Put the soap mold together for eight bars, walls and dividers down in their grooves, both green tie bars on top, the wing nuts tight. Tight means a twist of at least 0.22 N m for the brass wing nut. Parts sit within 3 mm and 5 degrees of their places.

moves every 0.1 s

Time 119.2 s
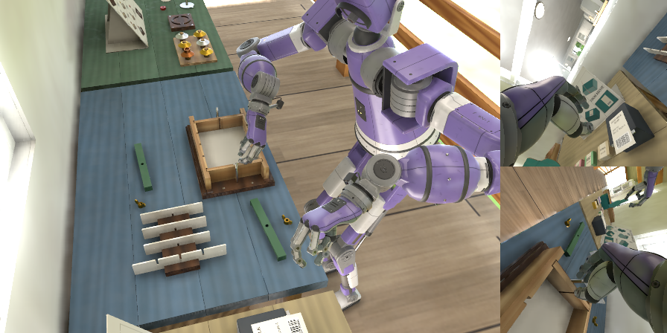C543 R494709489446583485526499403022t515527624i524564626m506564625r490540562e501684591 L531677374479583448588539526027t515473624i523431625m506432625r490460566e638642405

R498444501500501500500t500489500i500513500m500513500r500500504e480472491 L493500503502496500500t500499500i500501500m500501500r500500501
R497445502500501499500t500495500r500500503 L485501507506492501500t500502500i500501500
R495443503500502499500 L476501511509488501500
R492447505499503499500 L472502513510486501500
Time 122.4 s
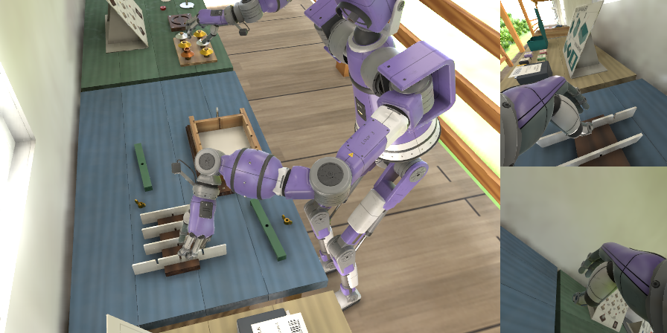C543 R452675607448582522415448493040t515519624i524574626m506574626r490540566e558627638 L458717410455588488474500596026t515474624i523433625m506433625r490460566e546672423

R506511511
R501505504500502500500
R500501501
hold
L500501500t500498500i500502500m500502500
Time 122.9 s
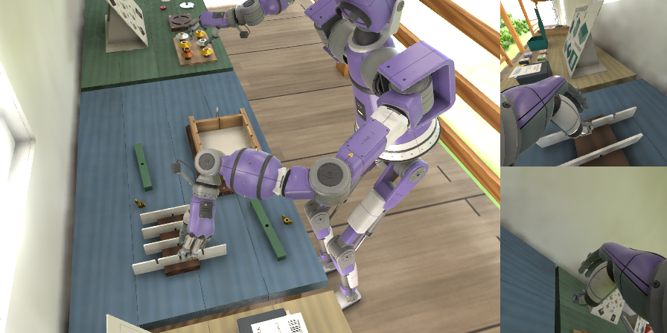C543 R453677609448582523415448496040t515519624i524574626m506574626r490540566e559627639 L458717410455588488474500596026t515474624i523433625m506433625r490460566e546672423

L498507499t500496500i500504500m500505500
L497514499500499500500i500504500
L497517500t500496500i500505500m500505500
L496516500t500497500i500505500m500505500
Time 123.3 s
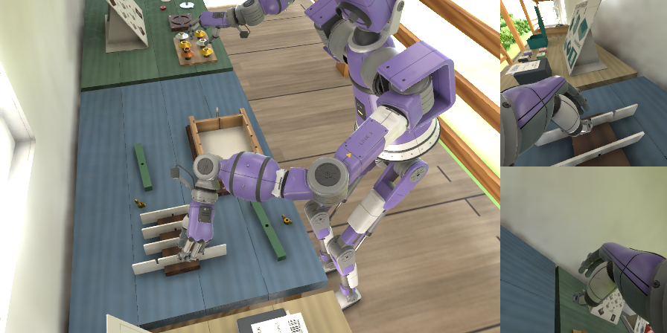C543 R453677609448582523415448495040t515519624i524574626m506574626r490540566e559627639 L457720410455588487473500596018t515470624i523437625m506437625r490460566e545674425

L496515499t500497500i500505500m500505500
L497513499t500497500i500505500m500505500
L499508499t500496500i500505500m500505500
Li500505500m500505500
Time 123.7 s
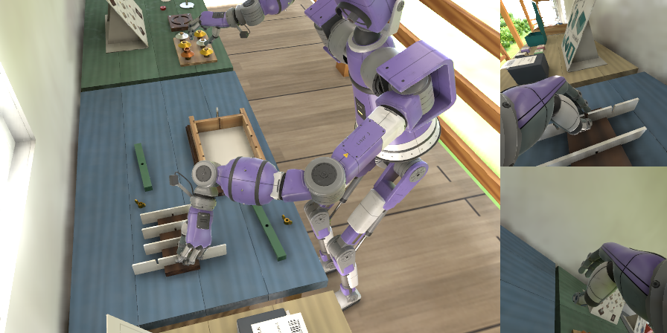C543 R453677609448582523415448495040t515519624i524574626m506574626r490540566e559627639 L456726410455588487473500596007t516466624i524444626m506444625r490460566e544676427

Lt499496500i500505500m500505500
Lt499496500i500505500m500504500
Lt500499500i500502500m500501500
Lt501496498i499502498m499503498r500500499
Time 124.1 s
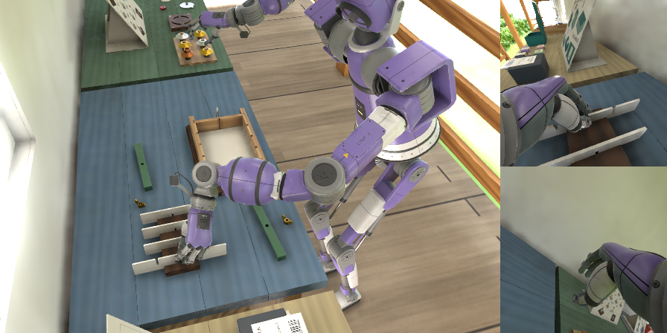C543 R453677609448582523415448495040t515519624i524574626m506574626r490540566e559627639 L456726410455588487473500596001t515464625i524448626m507447626r490460566e544676427

Lt501490497i499504498m499505497r500500497
Lt501487495i499505497m499506496
L499500501t501488496i499505498r500500497
L499499501t501488496i498506498m500506497r500500497
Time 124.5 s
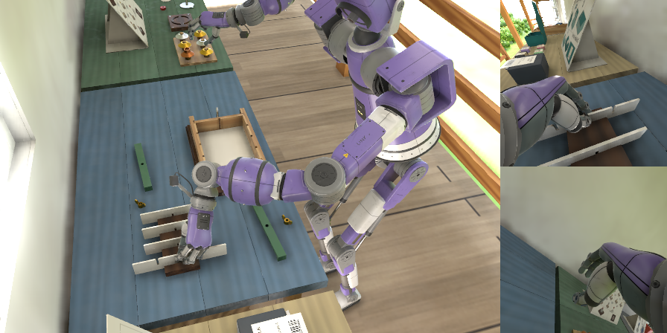C543 R453677609448582523415448495040t515519624i524574626m506574626r490540566e559627639 L456727410455588487473500596000t515462624i524448625m506448625r490460564e544676427

L500494500r500500497
L500488500m500507497r500500497
L500483500r500500497
L500481500
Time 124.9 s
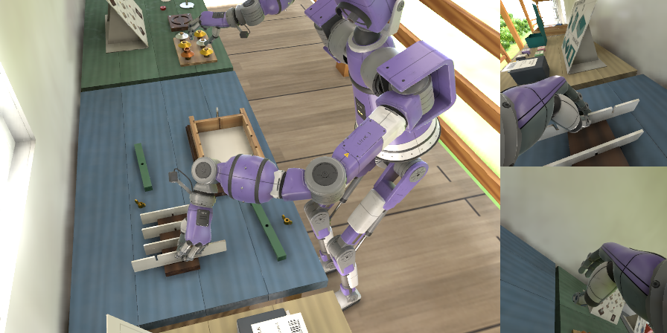C543 R453677609448582523415448495040t515519624i524574626m506574626r490540566e559627639 L456722410455588487473500596000t515462624i523448625m507448625r490460560e544675426

L500487500r500499498
hold
hold
Lr499499499
Lr499501502
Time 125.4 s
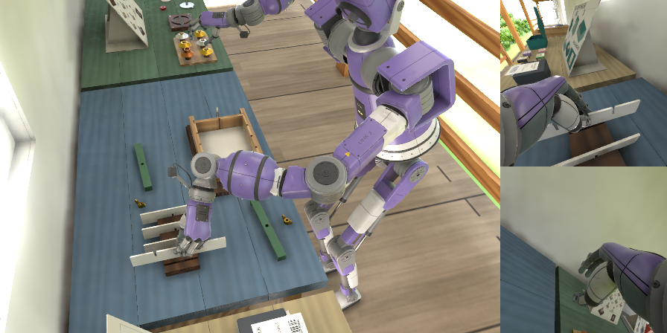C543 R453677609448582523415448495040t515519624i524574626m506574626r490540566e559627639 L456719410455588487473500596000t515462624i523448625m507448625r490459557e544674425

hold
Lr500501502
Lr500501502
hold
hold
Lr500501501
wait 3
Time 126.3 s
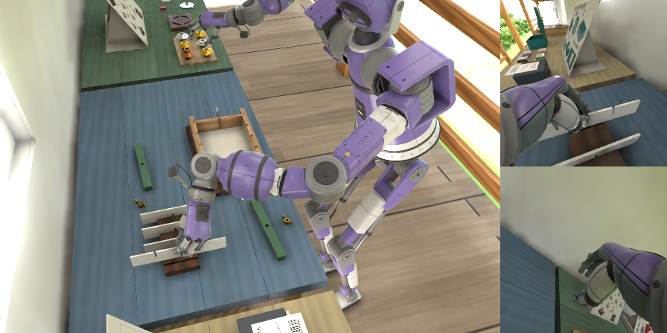C543 R453677609448582523415448495040t515519624i524574626m506574626r490540566e559627639 L456719410455588487473500596000t515462624i523448625m507448625r490462562e544674425

L500487500e500492495
L501473501499501500500e500487492
L502460507499503500500e501484490
L504457516500506500500e503484490
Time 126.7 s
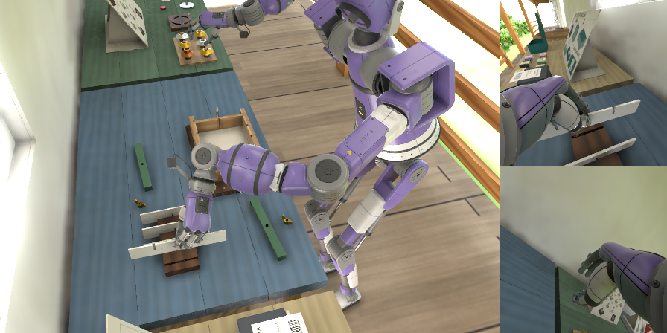C543 R453677609448582523415448495040t515519624i524574626m506574626r490540566e559627639 L456710411455588487475501597000t515462624i523448625m507448625r490462562e544669423

L506466527500511500500e506489489
L509478537500516500500e508495489
L511489542500518500500
L510490543500519500500
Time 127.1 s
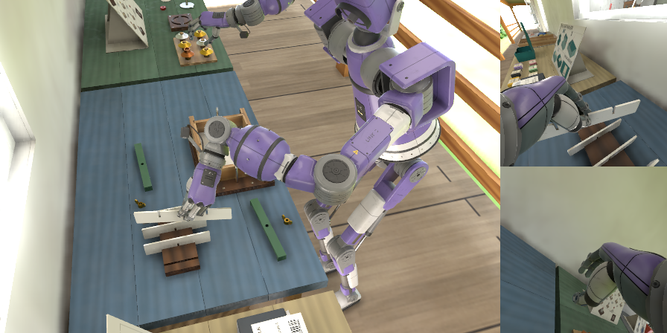C543 R453677609448582523415448495040t515519624i524574626m506574626r490540566e559627639 L459699425453588496495501600000t515462624i523448625m507448625r490462562e547667418

L510493543499519499500
L510494544499519500500
L510496543500519500500e502499498
L510496543500519500500e501498499
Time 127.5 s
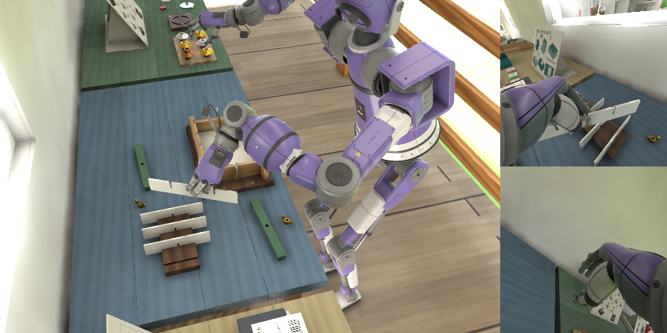C543 R453677609448582523415448495040t515519624i524574626m506574626r490540566e559627639 L463696444453588508522502598000t515462624i523448625m507448625r490462562e549667417

L511497543500519500500e499499501
L510499543500518500500
L510500543500518500500
L509500542500519500500
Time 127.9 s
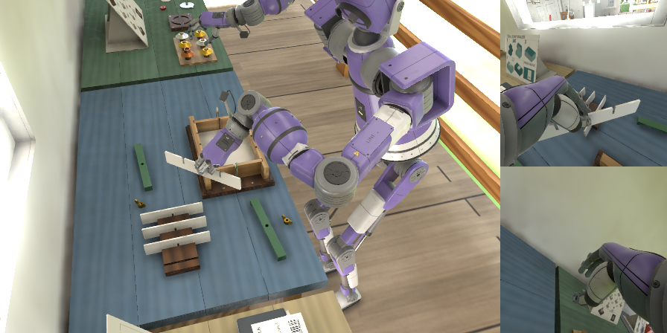C543 R453677609448582523415448495040t515519624i524574626m506574626r490540566e559627639 L467696460456588518544503590000t515462624i523448625m507448625r490462562e548668419

L510501543500519500500e495501505
L510502542500518500500e494500506
L510503543500519500500
L509504543500519500500
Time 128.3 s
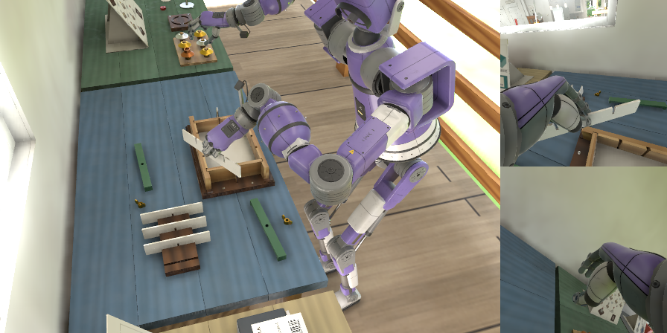C543 R453677609448582523415448495040t515519624i524574626m506574626r490540566e559627639 L472696481464588530569504572000t515462624i523448625m507448625r490462562e545669421

L509506543500518500500
L510507544500519500500e492504511
L510508543500519500500e492503511
L509509543501519500500e492504512
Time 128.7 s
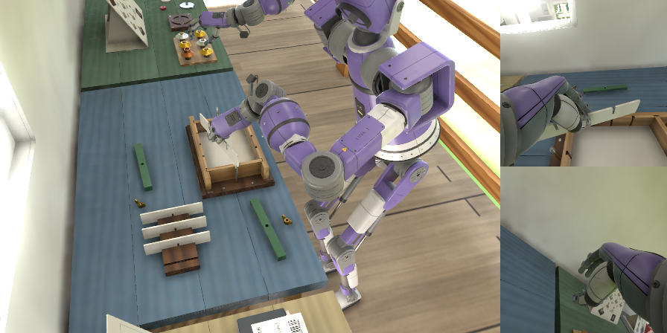C543 R453677609448582523415448495040t515519624i524574626m506574626r490540566e559627639 L476699500473588538586504551000t515462624i523448625m507448625r490462562e542671426

L509512542501518500500e493506514
L509515539500517501500e494507514
L506520528500512501500
L503523514500506500500
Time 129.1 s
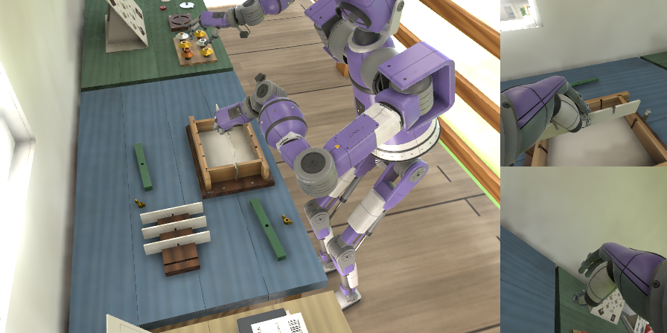C543 R453677609448582523415448495040t515519624i524574626m506574626r490540566e559627639 L479706516482588543595505530000t515462624i523448625m507448625r490462562e539674432

L501516504
hold
hold
hold
L500502500501500501500
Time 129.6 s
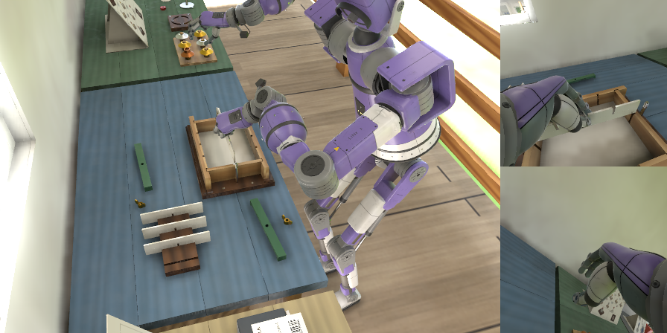C543 R453677609448582523415448495040t515519624i524574626m506574626r490540566e559627639 L480710517483588544596505529000t515462624i523448625m507448625r490462562e540676433

L500505499
L500508499
L499510499
L499514500
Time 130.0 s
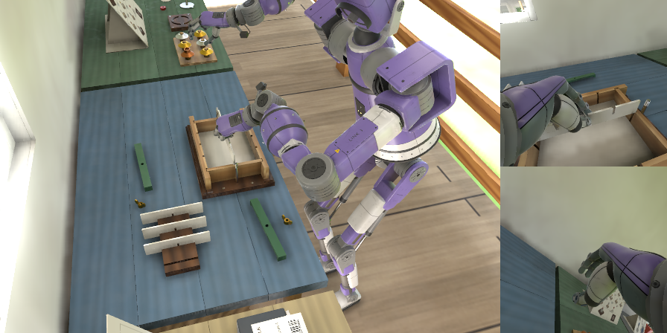C543 R453677609448582523415448495040t515519624i524574626m506574626r490540566e559627639 L479713517482588544596505529000t515462624i523448625m507448625r490462562e541678432

L500517500
L500518500e504507500
L500517500e503506500
L500514500e503505500
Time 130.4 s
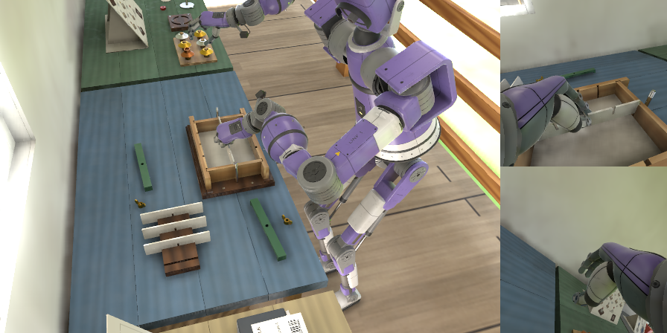C543 R453677609448582523415448495040t515519624i524574626m506574626r490540566e559627639 L479720517482588544596505529000t515462624i523448625m507448625r490462562e543682433

L500510500
L500504500
hold
hold
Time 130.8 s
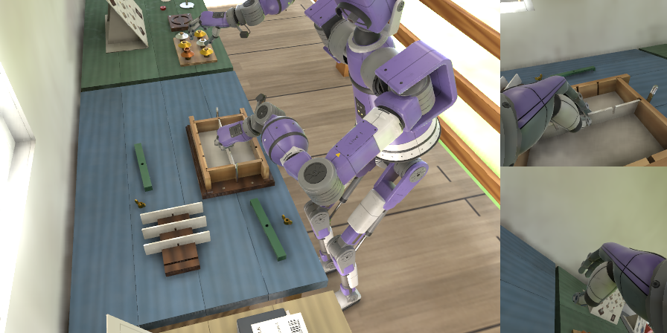C543 R453677609448582523415448495040t515519624i524574626m506574626r490540566e559627639 L479722517482588545596505529000t515462624i523448625m507448625r490462562e543683433

hold
Lt500494498i499503499m500503498r500501500
L500501500t500501500i500501500m500501500r500500499
L500500500i500499500m500499500r500499500
L500498500t500502500i500498500m500498500r500499500
L499487499500501500500t500502500i500497500m500497500
L498476496499503500500t500502500i500497500m500497500
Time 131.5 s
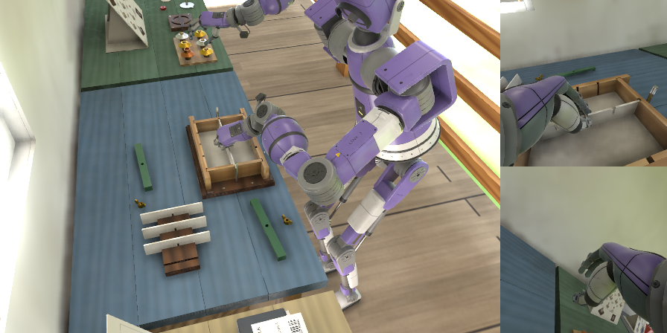C543 R453677609448582523415448495040t515519624i524574626m506574626r490540566e559627639 L479720517482588545596505528004t515465624i523446626m507446625r490461561e543682433

L495474487495508499500t500508500i500489500m500489500r500500502
L493480478491512498500t500510500i500488500m500488500r500499503
L490484474490515498500t500507500m499490500r500499504e498465480
L491489474489516498500t500502500
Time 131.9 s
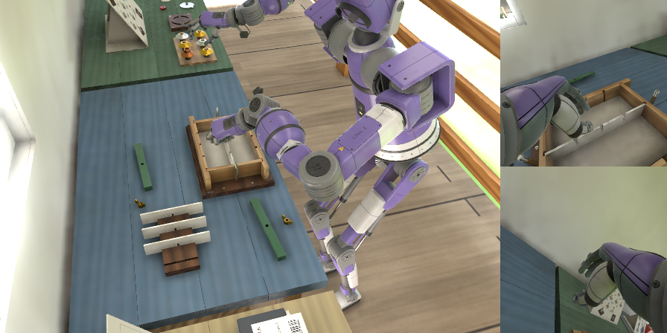C543 R453677609448582523415448495040t515519624i524574626m506574626r490540566e559627639 L477712509490592537599505513025t515474624i523435626m507434625r490461564e542670426

L491491473489516499500
L491493474489516500500
L491494473489516500500
L491494474489515501500
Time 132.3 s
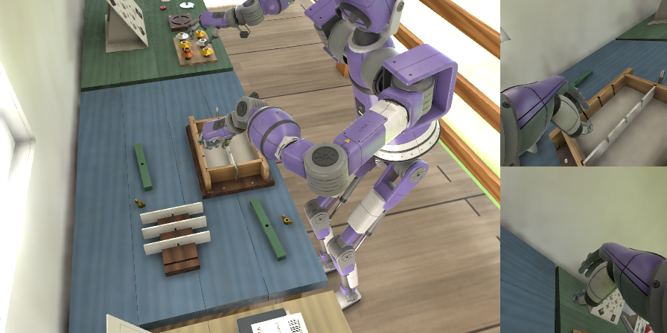C543 R453677609448582523415448495040t515519624i524574626m506574626r490540566e559627639 L474709497498597523599505489025t515473624i523433626m506433625r490460566e543660421

L491495474489516502500
L492496474489516502500
L492497474490516503500
L492498473490516504500e505486493
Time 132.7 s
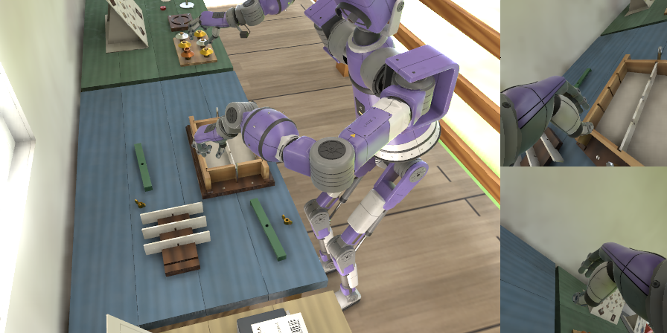C543 R453677609448582523415448495040t515519624i524574626m506574626r490540566e559627639 L471707487499599510595504468025t515473624i523433626m506433625r490460566e545654417

L492499474490516504500
L493499475490515505500
L493501474490515505500
L493502473490515506500
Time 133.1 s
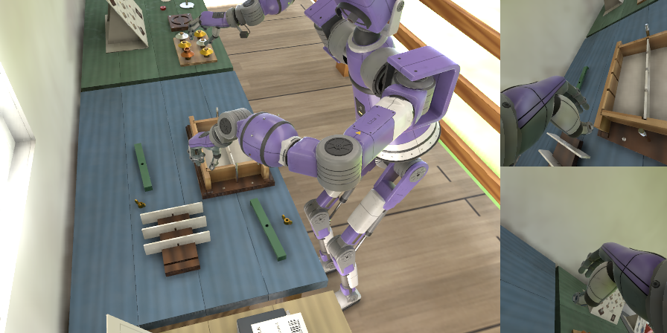C543 R453677609448582523415448495040t515519624i524574626m506574626r490540566e559627639 L467707474492600495583503445025t515473624i523433626m506433625r490460566e547650415

L493503473491516506500
L493503473491516507500
L493504474492516507500
L493505473492516508500
